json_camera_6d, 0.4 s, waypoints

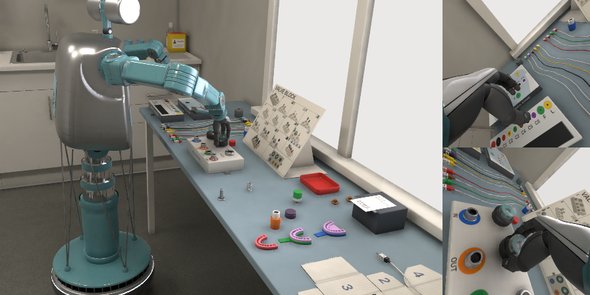R -2 -28 1858, -4 93 36, 44 -31 85, 52, tips 15 14 124, 24 80 125, 6 81 125. L -228 -302 2297, -4 93 36, -93 10 -36, 54, tips 15 -12 124, 24 -81 125, 6 -81 125. Base. Camera 716, 3 -93 -36
{"right": {"position": [-0.002, -0.028, 1.858], "rotation": [-0.899, -0.192, 0.394, 0.436, -0.309, 0.845], "gripper": 0.052, "thumb": [0.015, 0.014, 0.124], "index": [0.024, 0.080, 0.125], "middle": [0.006, 0.081, 0.125]}, "left": {"position": [-0.228, -0.302, 2.297], "rotation": [0.369, 0.344, -0.863, -0.929, 0.101, -0.356], "gripper": 0.054, "thumb": [0.015, -0.012, 0.124], "index": [0.024, -0.081, 0.125], "middle": [0.006, -0.081, 0.125]}, "base": [0.000, 0.000, 0.000]}

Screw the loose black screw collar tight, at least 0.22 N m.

{"right": {"position": [-0.003, -0.028, 1.858], "rotation": [-0.513, -0.331, 0.792, 0.857, -0.156, 0.491], "gripper": 0.037, "thumb": [0.016, 0.033, 0.121], "index": [0.023, 0.069, 0.124], "middle": [0.006, 0.070, 0.123]}, "left": {"position": [-0.228, -0.302, 2.296], "rotation": [0.369, 0.345, -0.863, -0.929, 0.102, -0.356], "gripper": 0.054, "thumb": [0.015, -0.012, 0.124], "index": [0.024, -0.081, 0.125], "middle": [0.006, -0.081, 0.125]}, "base": [0.000, 0.000, 0.000]}
